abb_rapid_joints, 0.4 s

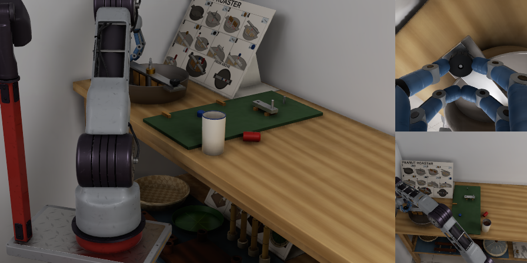R joints -16 41 54 0 89 95, 962 191 87, -5 -1 -100, 21 -98 0, 24, tips 18 -20 146, 18 20 147, -18 6 142, -18 -7 142. Torso joints 173. Camera -901 -531 656, 89 23 -38, 26 -97 2
MoveAbsJ [-16.4,40.8,53.7,0.3,88.6,94.6], vmax, fine, tool0;
g_MoveTo 23.8;
Set_thumb [17.8,-20.0,146.1];
Set_index [18.4,19.8,146.7];
Set_middle [-18.4,5.8,142.0];
Set_ring [-18.4,-7.4,142.3];
Set_torso [173.3];

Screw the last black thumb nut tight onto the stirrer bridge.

MoveAbsJ [-16.4,41.0,53.4,3.4,87.0,146.6], vmax, fine, tool0;
g_MoveTo 8.7;
Set_thumb [18.4,-9.5,142.7];
Set_index [17.4,3.9,140.7];
Set_middle [-18.4,4.9,141.4];
Set_ring [-18.4,-6.0,141.8];
